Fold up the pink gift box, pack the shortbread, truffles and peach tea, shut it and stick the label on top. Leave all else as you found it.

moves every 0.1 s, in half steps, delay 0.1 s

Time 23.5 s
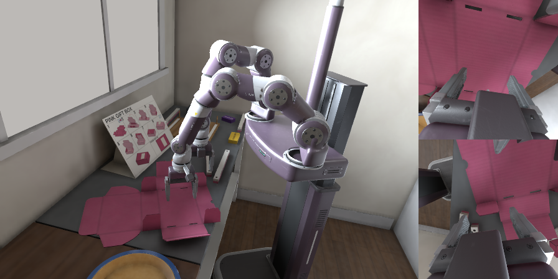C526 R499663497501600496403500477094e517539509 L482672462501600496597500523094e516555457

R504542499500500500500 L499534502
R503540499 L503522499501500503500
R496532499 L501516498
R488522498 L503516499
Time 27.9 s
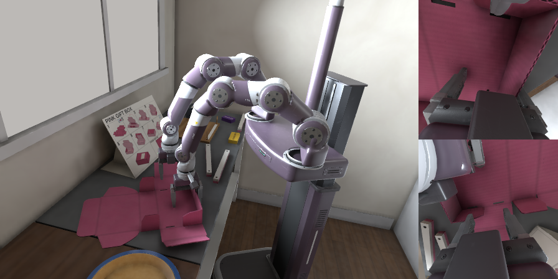C526 R469665489502600497403501476066e504551507 L488680465504600497597497523093e516561459

R506474500 L498518499
R504446501499500502514
R467450491 L503516499
R426474480500500500508 L507516498500500494493
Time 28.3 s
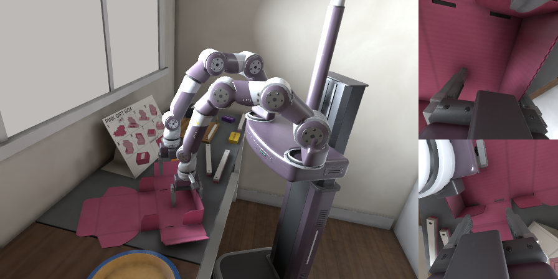C526 R470658489501600496403500476080e506546508 L488681465501600497597499523093e516561459

R400490476 L507516498
R399498475500500500509 L511516500
R423514479
R450526487
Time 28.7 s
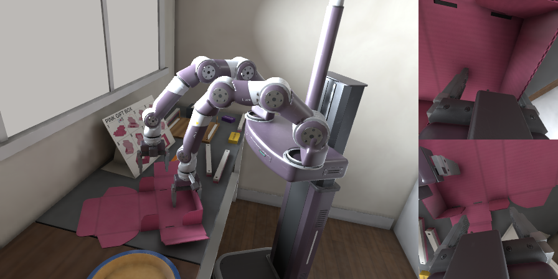C526 R450656484502600497403501476094e499553507 L488681465501600497597500524087e516561459

R475520493
hold
hold
hold
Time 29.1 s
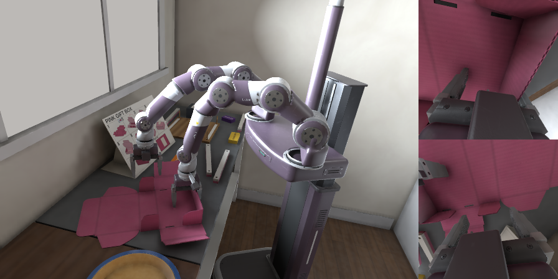C526 R446660483501600496403500476094e496561506 L488681465500600497597500524087e516560460

R492544499
R488582498499498502500
R498580499
R514552503
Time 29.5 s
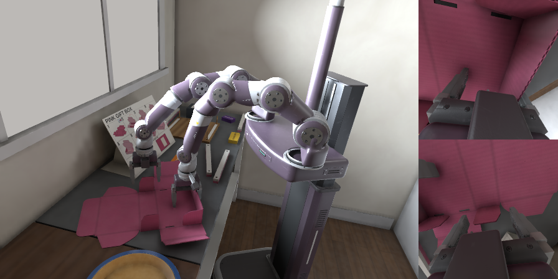C526 R444670483501600496403500475094e494569506 L488681465500600497597500524087e516561460

R523524506
R525504507
R520484505
R517470506
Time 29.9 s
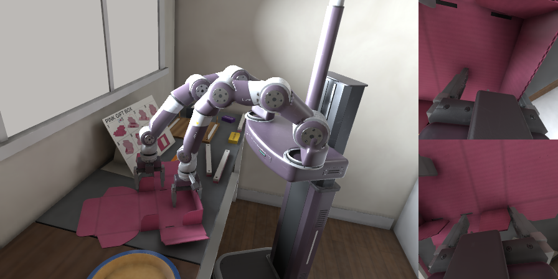C526 R448675484500600496403499475094e495571505 L488681465500600497597500524087e516561460

R523460508
R533456509
R545458511
R552464514
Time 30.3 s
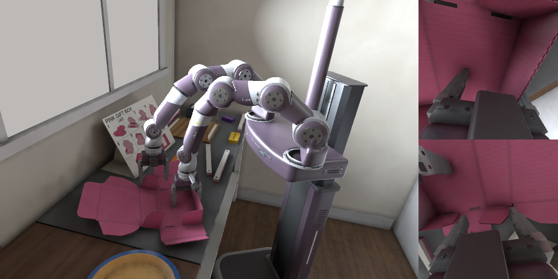C526 R453666485499600496403498475094e497561506 L488681465500600497597500524087e516560460

R556478515
R556490515
R552502514
R544510513502500494493
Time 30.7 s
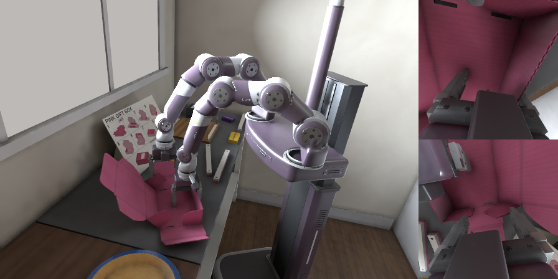C526 R464662488498600496403497475094e503551507 L488681465500600497597500524087e516561460

R538518511
R533522509501500496494
R527524507
R513520505501500496481
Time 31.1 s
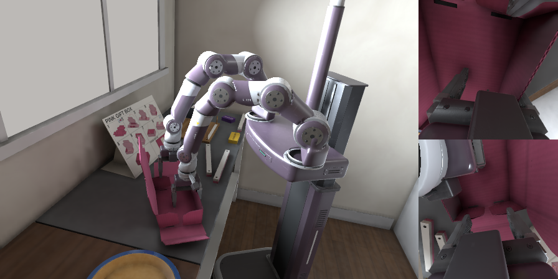C526 R471664490498600496403497475081e505549508 L488681465500600497597500524087e516561460

R503518503
R497514501501500496466
R496516501
R490516499
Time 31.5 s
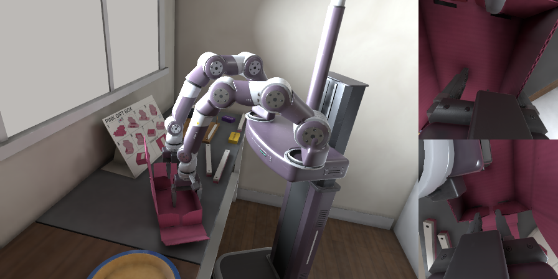C526 R472665490501600496403500475027e505550507 L488681465500600497597501524087e516561460

R494514500
hold
hold
L513472500
L515430499501500492503
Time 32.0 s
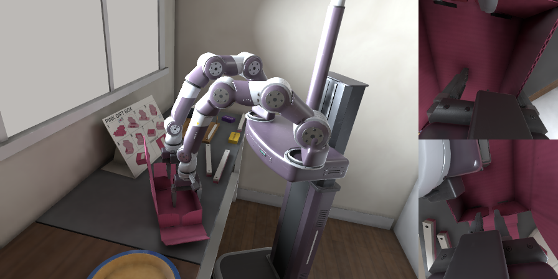C526 R472665490501600497403500475027e505550507 L488680465501600497597500524087e516561460

R494514498 L506394494
L508388484499498496504
L508412460501482496500
L509448439501462496495
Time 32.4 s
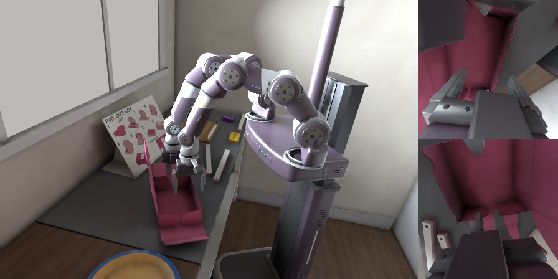C526 R472665490501600497403500475027e505550507 L490660463503600498597498526094e522545457

L509476427503442499500
L508492424503432499492
L506498422503426499500
L506498422503424499493
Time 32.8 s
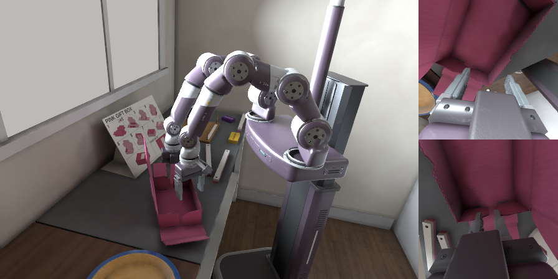C526 R472665490501600497403500475027e505550507 L492656448504600502577496563081e524538446

L508498422503422499500
L508500424503422499492
L506500424502424501500
L504500423502426501493
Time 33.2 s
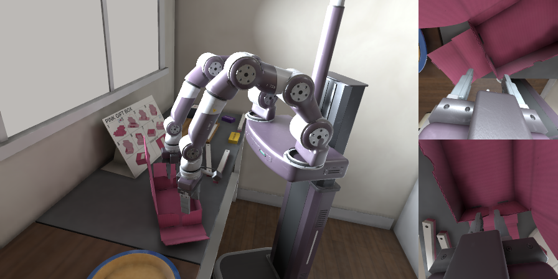C526 R472665490501600497403500475027e505550507 L494655431502600507531493595066e525538434

L504500421503428499500
L504500421503434499492
L505504415503456499500
L502510410506478502471
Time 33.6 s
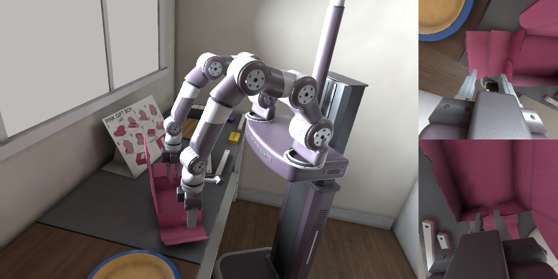C526 R472665490501600497403500475027e505550507 L495655414498600509481490598051e528538422

L501524413508492503500
L502542429508498503478
L500564458506502502500
L499572485504502501500
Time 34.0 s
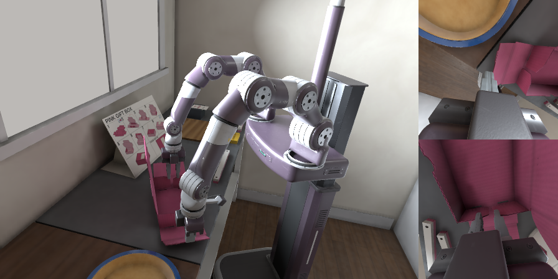C526 R472665490501600497403500475027e505550507 L495662397496599515475484596000e529545408

L500550500502502501500
R496514501499498502500
hold
R496514501
